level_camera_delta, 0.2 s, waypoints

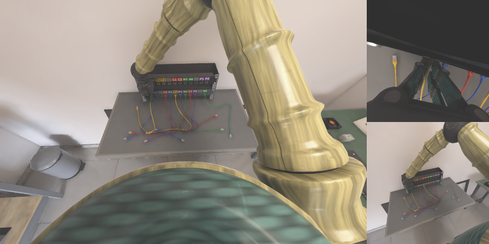R -217 589 625, -2 98 21, 100 1 5, 12. Base. Head -3 54. Camera 673, 0 81 59, 100 0 0

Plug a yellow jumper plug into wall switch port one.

R500499509502500500489 B500500500
